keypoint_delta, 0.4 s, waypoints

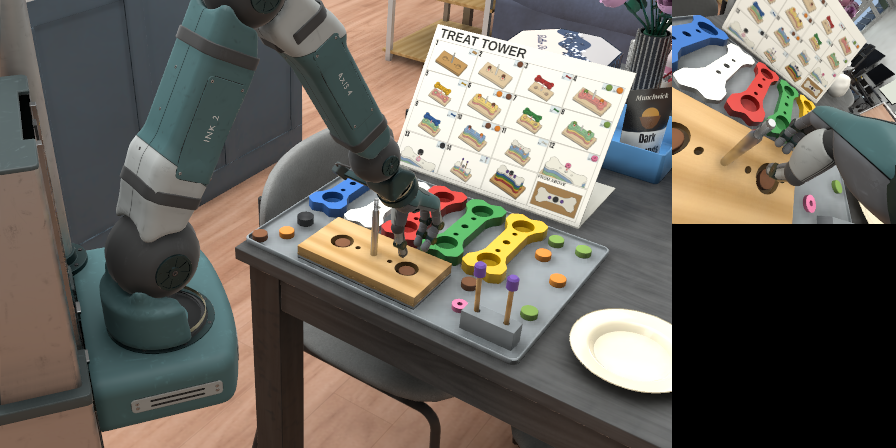R 144 773 1144, -1 100 -2, 78 2 62, 26, tips 15 27 124, 23 68 125, 6 67 125. Base. Camera 834, 1 54 84, 100 -2 0

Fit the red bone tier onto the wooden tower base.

R542502600498497486481502485t500503500i500499501m500497499
